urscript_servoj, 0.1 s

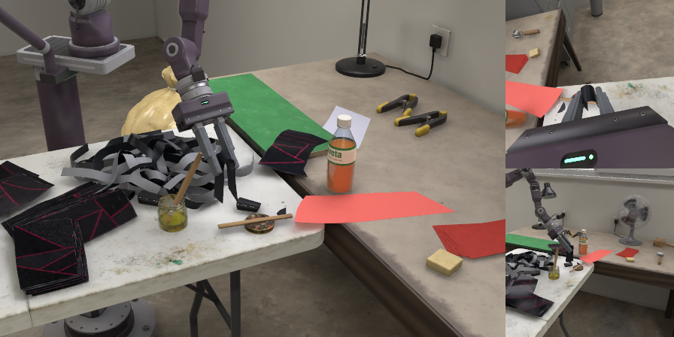R joints 5 58 -25 114 -11 -30 -143, 579 -283 144, 54 -39 -75, -59 -81 -1, 29. Camera 1018 -1301 742, -31 82 -48, 94 35 0
servoj([0.0886, 1.0206, -0.4438, 1.9871, -0.1997, -0.5232, -2.4897])
rq_move(189)

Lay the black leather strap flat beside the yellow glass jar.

servoj([0.2113, 1.0248, -0.4397, 1.9269, -0.2731, -0.4590, -2.4504])
